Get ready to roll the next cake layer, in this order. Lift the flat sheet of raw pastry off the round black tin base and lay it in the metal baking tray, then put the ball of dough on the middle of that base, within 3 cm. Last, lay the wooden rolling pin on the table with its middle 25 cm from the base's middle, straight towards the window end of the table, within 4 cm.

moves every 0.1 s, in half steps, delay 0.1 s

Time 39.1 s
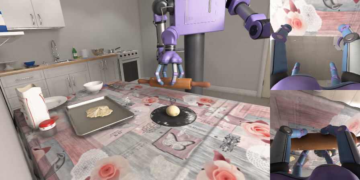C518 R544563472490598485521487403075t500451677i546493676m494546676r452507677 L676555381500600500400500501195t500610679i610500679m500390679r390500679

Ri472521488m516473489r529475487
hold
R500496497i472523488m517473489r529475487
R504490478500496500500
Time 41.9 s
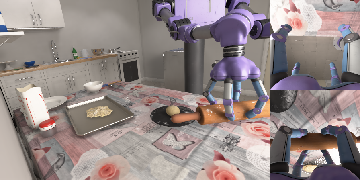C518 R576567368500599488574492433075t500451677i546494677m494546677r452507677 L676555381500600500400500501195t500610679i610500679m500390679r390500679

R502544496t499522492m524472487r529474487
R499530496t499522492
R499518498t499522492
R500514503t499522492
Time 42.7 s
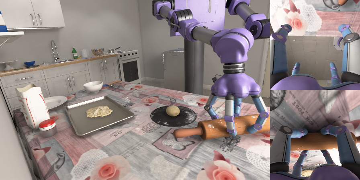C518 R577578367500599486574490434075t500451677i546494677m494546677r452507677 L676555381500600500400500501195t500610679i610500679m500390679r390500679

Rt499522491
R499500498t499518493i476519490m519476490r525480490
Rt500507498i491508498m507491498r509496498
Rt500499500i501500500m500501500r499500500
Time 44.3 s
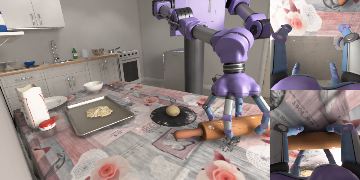C518 R577578367500599486574490434113t500433679i566500679m500566679r434500679 L676555381500600500400500501195t500610679i610500679m500390679r390500679

R499456508
R495448513
R491444511
R485446513
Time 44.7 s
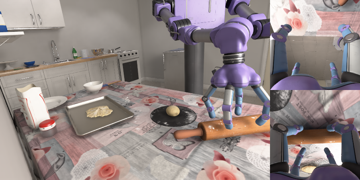C518 R576569368501599486574490434115t500433679i567500679m500568678r432500679 L676555381500600500400500501195t500610679i610500679m500390679r390500679

R468442518
R451438525
R443438526
R440442526
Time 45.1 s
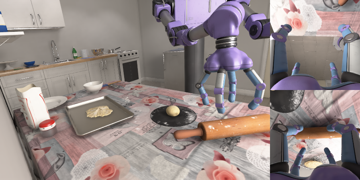C518 R570557372501599485574490434116t500433679i567500679m500568678r432500679 L676555381500600500400500501195t500610679i610500679m500390679r390500679

R451454521
R464468516
R481480508
hold
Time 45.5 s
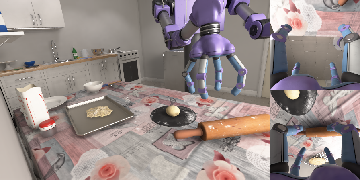C518 R560546376501599485574490434116t500433679i567500679m500568678r432500679 L676555381500600500400500501195t500610679i610500679m500390679r390500679

hold
hold
hold
hold
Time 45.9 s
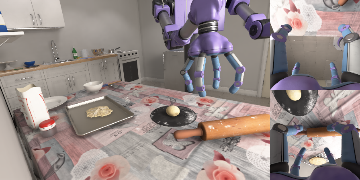C518 R559546377501599486574490434116t500433679i567500679m500568678r432500679 L677555381500600500400500501195t500610679i610500679m500390679r390500679

hold
hold
hold
hold
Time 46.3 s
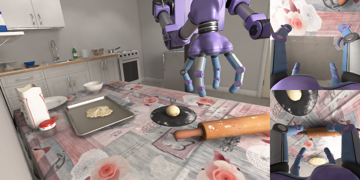C518 R559546377500599486574490434116t500433679i567500679m500568678r432500679 L676555381500600500400500501195t500610679i610500679m500390679r390500679

hold
hold
hold
hold
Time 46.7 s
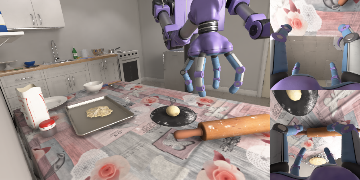C518 R559546377500599486574490434116t500433679i567500679m500568678r432500679 L676555381500600500400500501195t500610679i610500679m500390679r390500679

done
